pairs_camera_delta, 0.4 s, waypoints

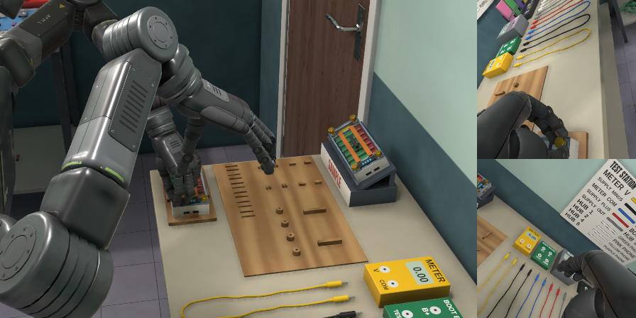R -21 5 951, 0 85 52, 98 -10 16, 96, tips 15 -12 123, 21 106 124, 4 106 125, -13 107 122, -28 104 102. L -133 82 1416, -1 86 52, -67 -39 64, 7, tips 16 -36 124, 24 -58 125, 6 -59 125, -10 -40 65, -22 -39 59. Base. Camera 856, 0 -85 -52

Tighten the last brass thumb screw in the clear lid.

R: position x=+0 y=-1 z=+0 rotation rx=-0.1 ry=+0.0 rz=+0.1 | L: position x=-1 y=-1 z=+1 rotation rx=+0.5 ry=+6.3 rz=+3.9 grip=-7 thumb thumb_x=+4 thumb_y=-32 thumb_z=-16 index index_x=-3 index_y=+19 index_z=-8 middle middle_x=-1 middle_y=+17 middle_z=-9 ring ring_x=+0 ring_y=+0 ring_z=-5 little little_x=+1 little_y=-1 little_z=-4 | base forward=+0 left=+0 turn_left=+0.0
